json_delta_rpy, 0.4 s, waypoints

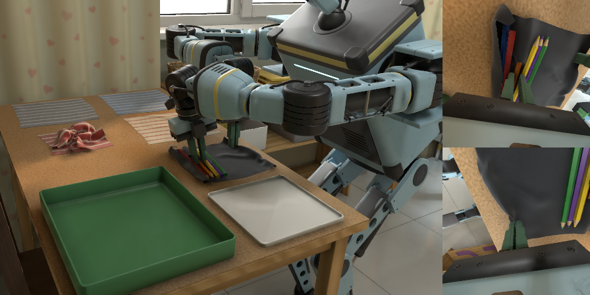R 361 -112 17, 0 2 -100, 100 -2 0, 2. L 503 -58 23, -21 2 -98, -97 8 21, 11. Base. Camera 1028 847 506, -50 -77 -40, -85 53 5

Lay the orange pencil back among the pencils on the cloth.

{"right": {"position": {"x": -0.1, "y": 0.3, "z": 0.1}, "rotation": {"roll": 0.1, "pitch": -0.5, "yaw": 0.2}, "grip": 0.05}, "left": {"position": {"x": 0.0, "y": 0.1, "z": -2.3}, "rotation": {"roll": 0.0, "pitch": -0.1, "yaw": 0.1}}}
